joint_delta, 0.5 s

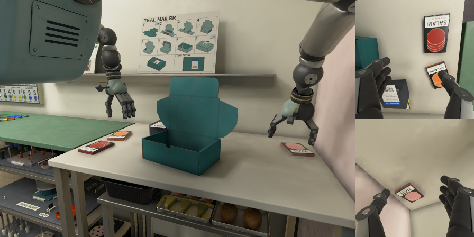R joints 80 70 -95 76 -53 0 22, 611 -542 97, 38 4 -92, 25 96 14, 109, tips 0 -64 145, 23 62 146, 0 62 147, -23 62 147. L joints 106 29 -120 99 -61 13 57, 536 131 143, -2 -10 -99, 22 97 -11, 103, tips 0 61 145, 23 -60 147, 0 -60 147, -23 -60 147. Torso joints 831. Base. Camera -201 -413 315, 92 34 -21, 35 -94 0

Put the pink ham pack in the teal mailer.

R453403454317714527469501t500500500i500501500m500500500r500500500 L504501502502497503501501t500501500i500500500m500500500r500500500 T496 B500500500
